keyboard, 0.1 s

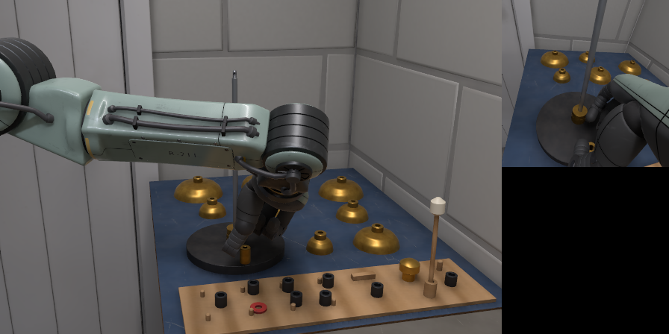R -15 363 726, -40 91 15, 34 0 94, 19, tips 22 28 128, 24 79 129, 8 53 89, -13 48 80. Base. Camera 400, 0 32 95, 100 0 0

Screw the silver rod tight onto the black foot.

> a4 w11 index -1 3 1
